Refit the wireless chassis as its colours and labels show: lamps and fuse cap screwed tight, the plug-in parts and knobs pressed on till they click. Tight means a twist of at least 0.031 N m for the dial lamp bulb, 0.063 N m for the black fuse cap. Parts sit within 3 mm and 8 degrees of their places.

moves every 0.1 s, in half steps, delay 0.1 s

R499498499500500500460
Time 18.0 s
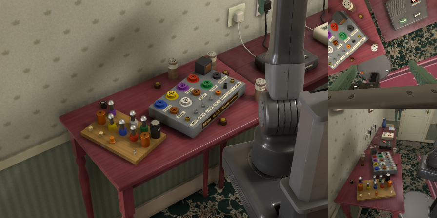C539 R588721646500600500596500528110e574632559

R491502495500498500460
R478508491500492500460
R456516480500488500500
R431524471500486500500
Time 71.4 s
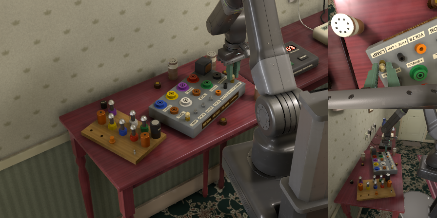C539 R555790648500600500415500448024e554652598

R500498500500502500500
hold
hold
hold
R500484497
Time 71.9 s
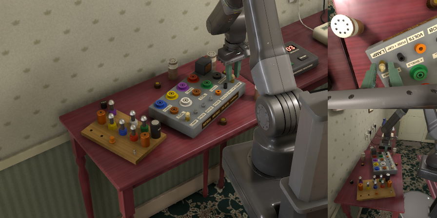C539 R555790648500600500414500449024e554652598

R498468496500496500492
R493458490500476500500
R481456479500456500500
R459466459500448500500
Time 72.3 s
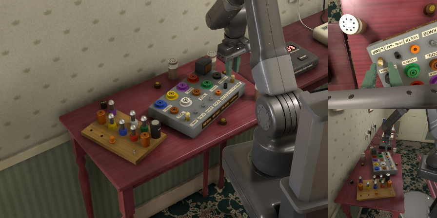C539 R552782646500600500424500435016e554648591

R437478438500446500500
R427490429500446500500
R424496426500446500500
R424500426499446501500
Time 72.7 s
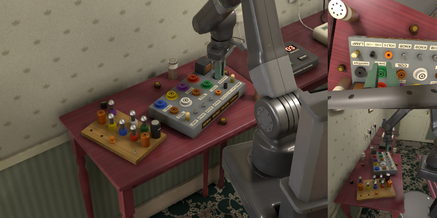C539 R537779631500600501457501409016e548643580

R424502426499446501500
R424504426500446500500
R423504424500446500500
R423504424499446501500
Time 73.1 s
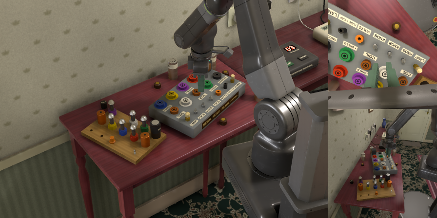C539 R520780615501600501498501400016e540642571

R424506426499446501500
R426506427499446501500
R424504426499446501500
R424504426499446501500
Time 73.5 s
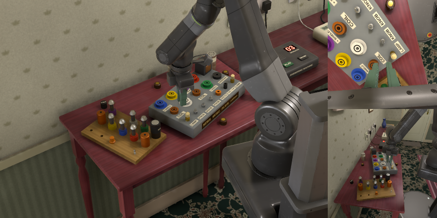C539 R504781598500600500539500408016e532642561

R423504427499446501500
R423506427500446500500
R424508426500446500500
R423510427499446501500
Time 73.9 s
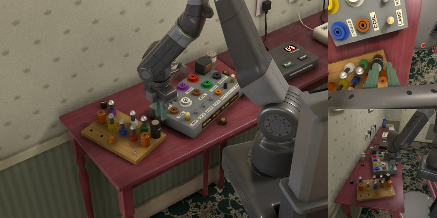C539 R486782582501600501573500432016e523644552

R426514430499446501500
R432518436499446501500
R443522444499448501500
R462522462499454501500
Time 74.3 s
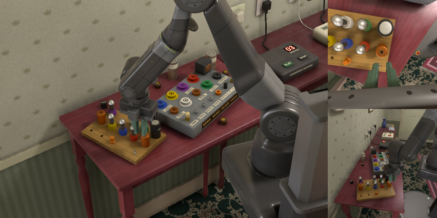C539 R471786567500600501595500467016e514648544

R480520481499462501500
R494512495499478501500
R500504500500494500500
hold
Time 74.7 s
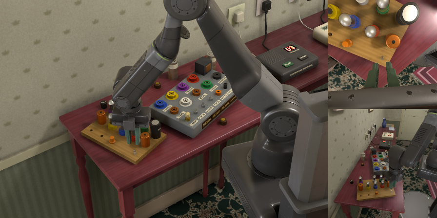C539 R469789565500600500599500485016e510651543

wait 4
R501498501
hold
hold
hold
R503510500
R504524501
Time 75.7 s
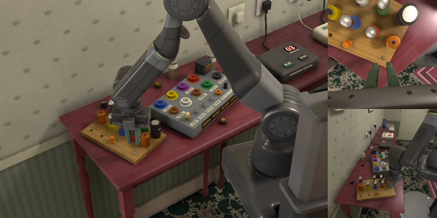C539 R469789565500600500599500485016e510651543

R504538501
R503542503
R503534503
R501520501
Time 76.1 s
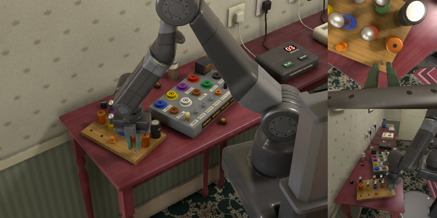C539 R469798565500600500599500485016e503656544

R503508500
hold
hold
R501500499500500500484
hold
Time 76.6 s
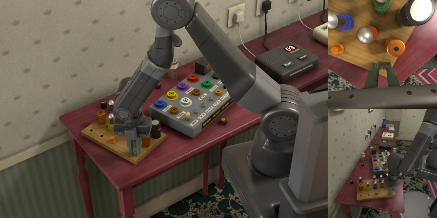C539 R469800565500600500599500485016e503657544

hold
R501498501
hold
hold
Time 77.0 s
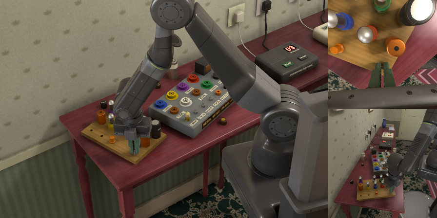C539 R469800565500600500599500485004e502657544

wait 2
R501484499
R503464500
R512438508500498500500
R522420518500496500500
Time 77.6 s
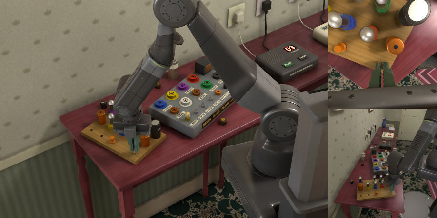C539 R469794566500600500599500485004e509652544

R542424537500496500500
R561440555500496500500
R571458567500496500500
R577472570500496500500
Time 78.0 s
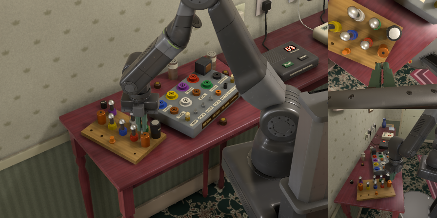C539 R479779575499600500599501488004e524643549

R579486571501496499500
R580494573501496499500
R581498574501496499500
R581500574501496499500
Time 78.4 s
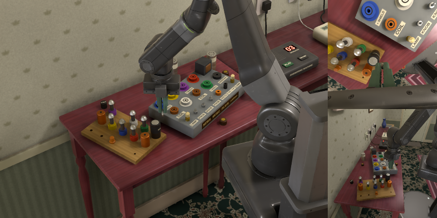C539 R496777591500600500600500491004e533640557

R581502574501496499500
R580502575501496499500
R580502575501494499500
R580502573
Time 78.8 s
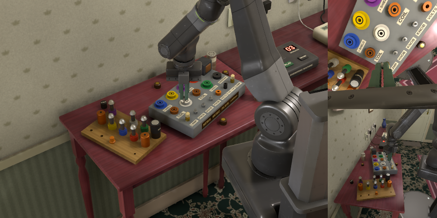C539 R514777608500600500600500494004e540640566

R580502573500496500500
R580504575500496500500
R580506575501496499500
R579510571501496499500
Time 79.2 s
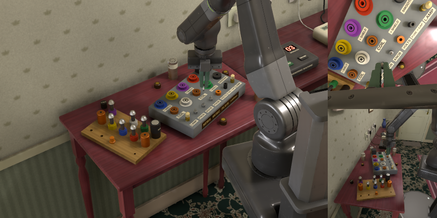C539 R531778624500600499600500498004e547642577

R573516569503496500500
R564520560501496499500
R544522538501496499500
R520520519501496499500
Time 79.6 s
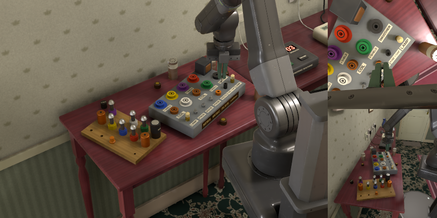C539 R546781638500600499600500501004e552646588

R507512507
hold
hold
hold
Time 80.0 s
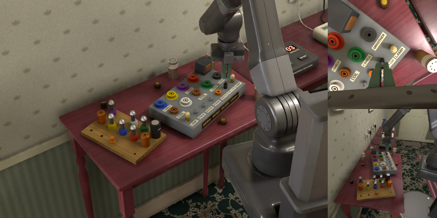C539 R548784640500600500600500502004e551647590

hold
hold
R498500496
hold
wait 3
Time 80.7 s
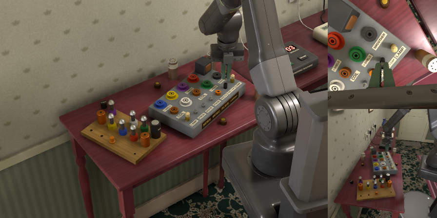C539 R547784640500600500600500502004e551647590

R503500494
R501502493
R501506496
R500510497
R501512499
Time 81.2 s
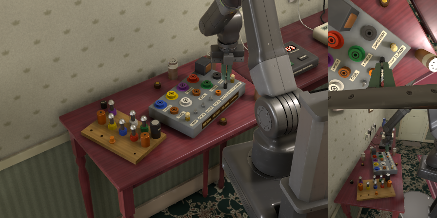C539 R548785639500600500600500502004e551648590

R500510497
R500510497
R500510497
R500510497
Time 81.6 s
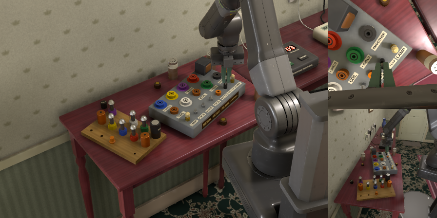C539 R548788639500600500600500502004e550649592

R500508497
R500504497
hold
hold
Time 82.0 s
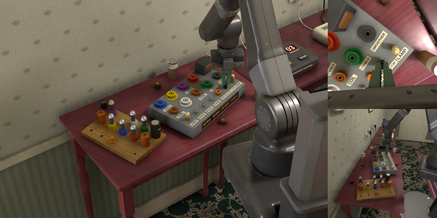C539 R548789639500600500600500502004e549650593

R500498497500500500512
hold
hold
hold
hold
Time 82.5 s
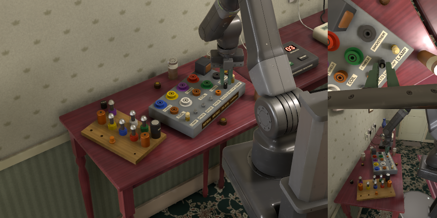C539 R547789639501600500600499502016e549650593

hold
hold
hold
hold
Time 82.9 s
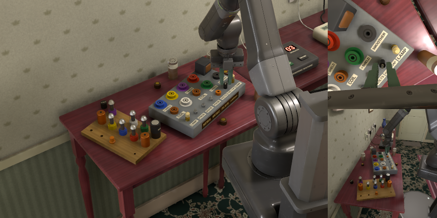C539 R547789639500600500600500502016e549650593

R499486499
R494474497501498501519
R472470495501492501500
R442476495500484500500
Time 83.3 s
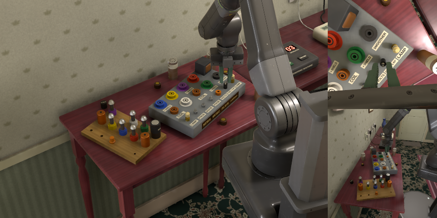C539 R546786639500600501600500503016e549648589

R416486493500482500500
R404496492500482500500
R398502492500480500500
R397504493499480501500
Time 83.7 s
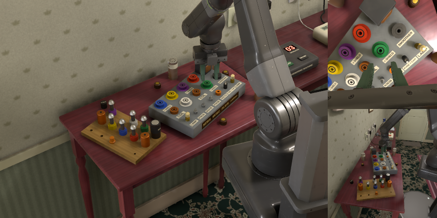C539 R527783638500600501599500517035e539649586

R398506492499482501500
R401510492500482500500
R401510492501480501500
R401510492500480503500
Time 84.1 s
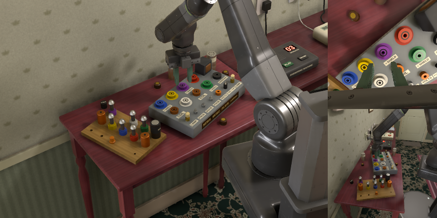C539 R504785636501600500595499532035e527654584

R401508492499482501500
R398508492500482500500
R399510490501480501500
R401510492500480503500
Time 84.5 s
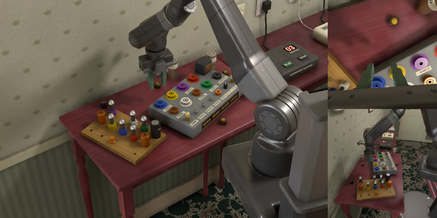C539 R481788634501600500589499545035e515661583

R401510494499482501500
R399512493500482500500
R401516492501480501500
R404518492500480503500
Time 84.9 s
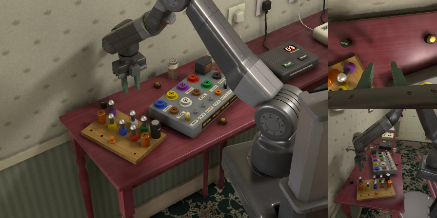C539 R459791633501600500582499558035e503671581

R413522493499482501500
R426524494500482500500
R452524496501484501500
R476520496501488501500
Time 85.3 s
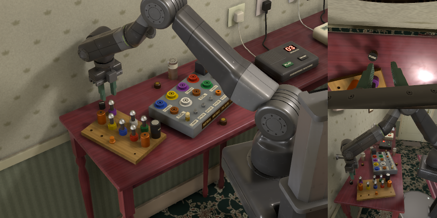C539 R440796631501600500572500569035e494682581

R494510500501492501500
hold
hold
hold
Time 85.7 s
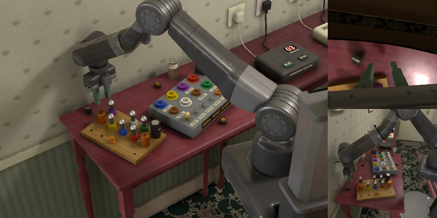C539 R438799631500600500569499572035e493683581

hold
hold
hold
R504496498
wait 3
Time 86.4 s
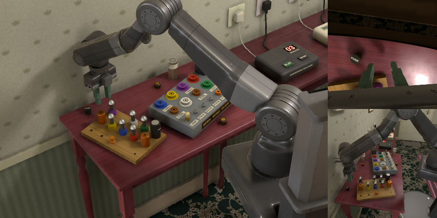C539 R439798631500600501569500572035e493683581

R491494495500500503500
R480488486502500504500
R462480476506500505500
R452478469506500505500
R457490473506500505500
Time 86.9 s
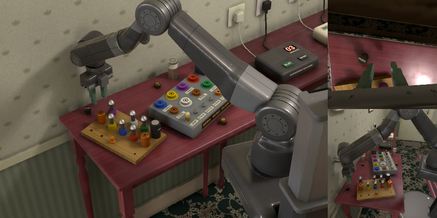C539 R432795627497600503569500572035e491682577

R467506480506500505500
R481514488504500504500
R493516493504500504500
R498510496
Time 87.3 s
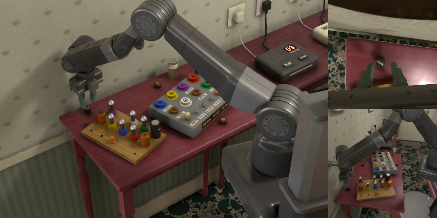C539 R426797624494600507569499572035e489684574

R503502497
hold
hold
R503512500
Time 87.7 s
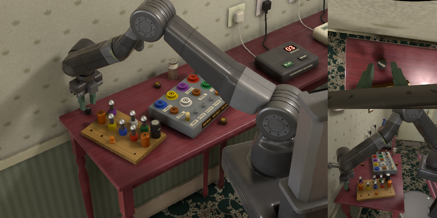C539 R425798623493599507569500572035e489684574

R501526499
R501528499
R501520499
R503510500
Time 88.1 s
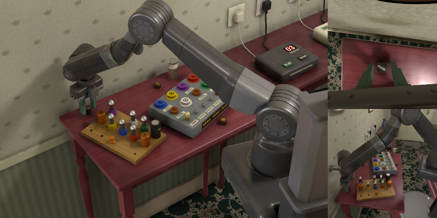C539 R425804623493599507569499572035e487688575

hold
hold
R501496499500500500480
hold
R501498499
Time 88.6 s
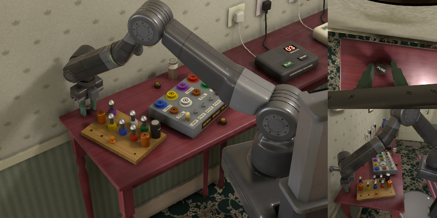C539 R425804624493599507569499572035e487688575

hold
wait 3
R504498498500500500491
hold
R501498499
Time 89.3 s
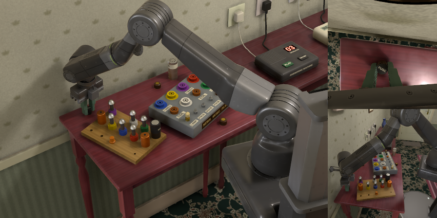C539 R426804623493599507569499572021e487688575

hold
R501496499
R503484500499492501500
R506466500499484501500
R517440499500480500500
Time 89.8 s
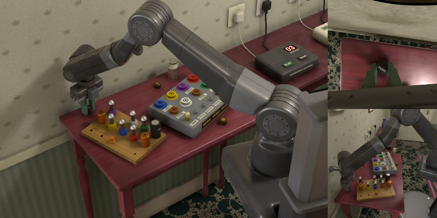C539 R426802624492600506566500575021e488686575

R530420501500478500500
R551418504500478500500
R572428508500478500500
R587442510500478500500
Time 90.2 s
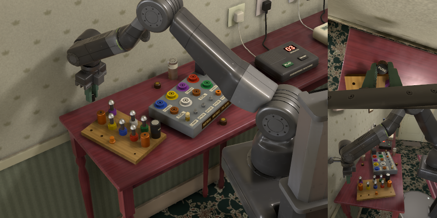C539 R434787624491599505553500585021e499671574

R597458511500476500500
R602474511501476499500
R605482511501478499500
R605488511499478499500
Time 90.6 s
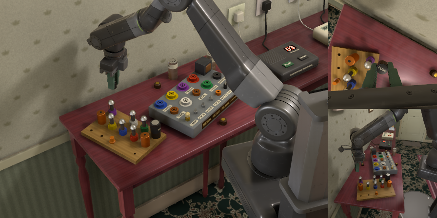C539 R455779627490599504536500593021e512659575

R605494511499476499500
R606496512501476499500
R606494512501478499500
R605494511500478500500
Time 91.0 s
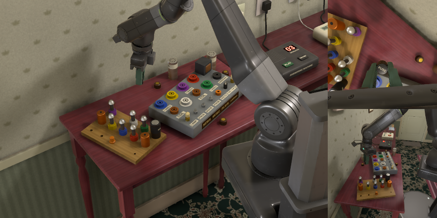C539 R478777630490599502519500598021e524652577

R605496511500476500500
R605496511501476499500
R606496510500476497500
R606494512499476499500
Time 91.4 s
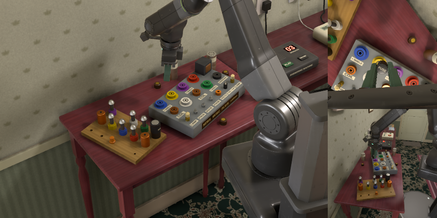C539 R501777633490599500501500600021e536647579

R606496512500478500500
R605498511501478499500
R605502511501476499500
R605508511500476500500
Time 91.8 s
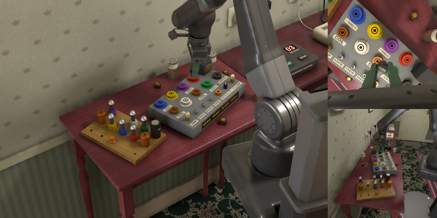C539 R525776636490599498483500599021e547645583

R602514511500476500500
R588528509500476497500
R568540506500478497500
R537540505501488499500
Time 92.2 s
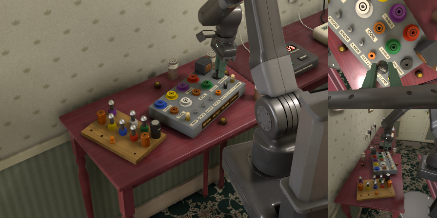C539 R545781639491599496466501594021e554647590

R513530501
R500514497
R500502497
hold
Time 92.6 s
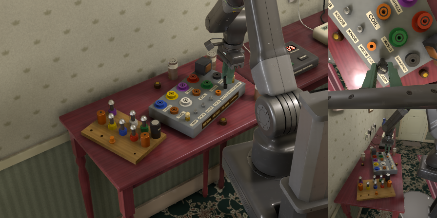C539 R548787640491600496463500593021e554649593

hold
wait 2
R499500499
R497500497
hold
